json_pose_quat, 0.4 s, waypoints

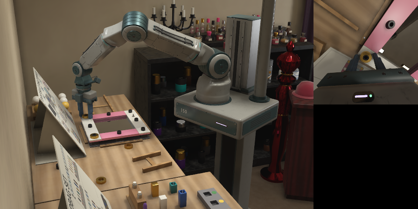R 424 -442 49, -1 0 -100, -22 98 0, 45. Base. Camera 1373 960 760, -66 -65 -37, -70 71 0
{"arm": {"position": [0.424, -0.442, 0.049], "rotation": [0.004, 0.111, -0.994, 0.002], "gripper": 0.045}, "base": [0.000, 0.000, 0.000]}

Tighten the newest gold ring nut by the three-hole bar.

{"arm": {"position": [0.425, -0.441, 0.052], "rotation": [0.001, 0.577, -0.817, -0.001]}}
